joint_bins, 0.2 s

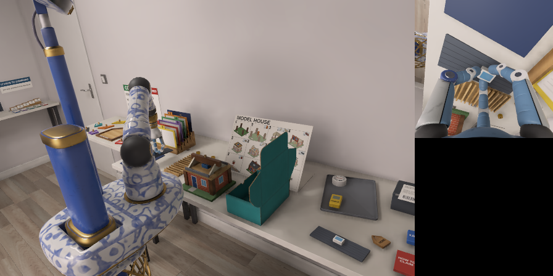R joints -45 55 5 74 -4 53 53, 438 420 882, -3 -1 -100, 100 -5 -3, 18, tips 0 -15 145, 16 9 146, -16 8 146. Torso joints 581. Base. Camera -441 -834 1548, 67 64 -38, 66 -75 -10

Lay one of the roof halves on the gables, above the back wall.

141 119 125 126 140 150 140 6 128 128 128 128 128 128 128 128 128 128 128 128 128
